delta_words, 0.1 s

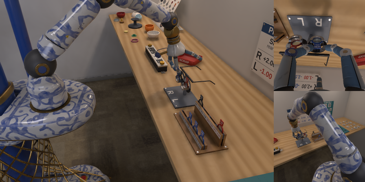R 201 546 1029, 26 97 1, 27 -9 96, 94, tips 0 -27 147, 23 13 147, -96 55 128. Camera 680, -1 55 84, 100 2 0

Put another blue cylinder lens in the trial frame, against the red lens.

R left 2 up 1 away 10 close 1t500500500i500500500m499501499
